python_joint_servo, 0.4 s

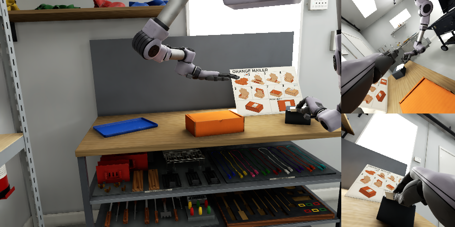R joints -5 9 54 151 -59 -132, 410 -136 894, 69 57 -45, 55 0 84, 0, tips 15 43 123, 21 52 125, 5 54 124, -12 42 56, -28 40 51. L joints -26 37 114 97 -58 -81, 289 220 992, 14 -44 -88, -27 84 -47, 29, tips 56 -104 74, 30 -143 97, 5 -153 101, -20 -145 97, -44 -122 85. Torso joints 666. Base. Camera -1040 -116 1214, 88 41 -23, 41 -91 -4
right.servo_j([-0.095, 0.157, 0.934, 2.635, -1.027, -2.300])
right.gripper.move(0.000)
right.move_thumb(0.015, 0.043, 0.123)
right.move_index(0.021, 0.052, 0.125)
right.move_middle(0.005, 0.054, 0.124)
right.move_ring(-0.012, 0.042, 0.056)
right.move_little(-0.028, 0.040, 0.051)
left.servo_j([-0.452, 0.650, 1.994, 1.696, -1.014, -1.413])
left.gripper.move(0.029)
left.move_thumb(0.056, -0.104, 0.074)
left.move_index(0.030, -0.143, 0.097)
left.move_middle(0.005, -0.153, 0.101)
left.move_ring(-0.020, -0.145, 0.097)
left.move_little(-0.044, -0.122, 0.085)
torso.move(0.666)
base.move(0.000, 0.000, 0.000)

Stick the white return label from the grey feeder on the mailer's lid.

right.servo_j([-0.349, 0.200, 1.445, 2.611, -0.790, -2.166])
right.move_thumb(0.018, 0.054, 0.119)
right.move_index(0.020, 0.041, 0.120)
right.move_middle(0.005, 0.050, 0.122)
right.move_ring(-0.012, 0.043, 0.056)
right.move_little(-0.027, 0.039, 0.051)
left.servo_j([-0.452, 0.649, 1.994, 1.695, -1.014, -1.413])
left.move_ring(-0.020, -0.144, 0.097)
left.move_little(-0.044, -0.122, 0.086)
